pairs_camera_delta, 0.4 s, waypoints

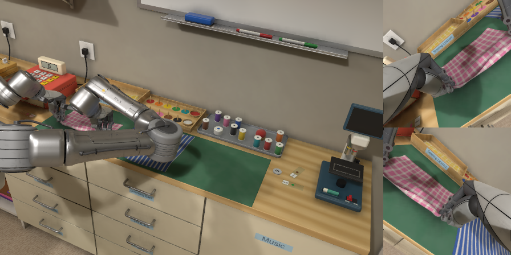R -354 17 1383, -6 81 59, 31 -54 78, 0, tips 17 42 134, 26 52 135, 9 52 136, -11 51 132. L -541 -41 1445, -5 81 59, -49 49 -72, 0, tips 17 -44 135, 27 -55 136, 5 -54 135, -11 -51 131. Base. Camera 851, 7 -82 -56

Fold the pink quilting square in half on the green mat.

R: position x=+5 y=-49 z=-26 rotation rx=+0.0 ry=+0.0 rz=+0.0 grip=+1 thumb thumb_x=+4 thumb_y=+34 thumb_z=-17 index index_x=-7 index_y=-18 index_z=-9 middle middle_x=-3 middle_y=-11 middle_z=-7 | L: position x=+6 y=-46 z=-27 rotation rx=+0.0 ry=+0.0 rz=+0.0 thumb thumb_x=+5 thumb_y=-37 thumb_z=-19 index index_x=-8 index_y=+21 index_z=-10 middle middle_x=+0 middle_y=+10 middle_z=-5 ring ring_x=+0 ring_y=-1 ring_z=+0 | base forward=+0 left=+0 turn_left=+0.0
